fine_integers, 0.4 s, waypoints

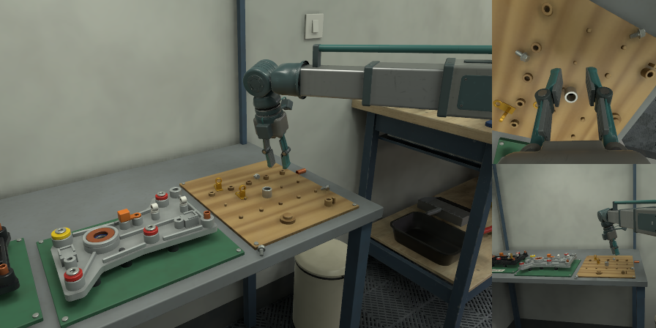R 336 -609 78, -24 -1 -97, -43 90 10, 31. Base. Camera 916 139 464, -50 -78 -38, -84 55 -1
33602,-60904,7752,6651,-28308,-670,3072,0,0,0

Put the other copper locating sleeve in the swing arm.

21461,-65804,5111,524,-28600,105,3075,-14,-2,0
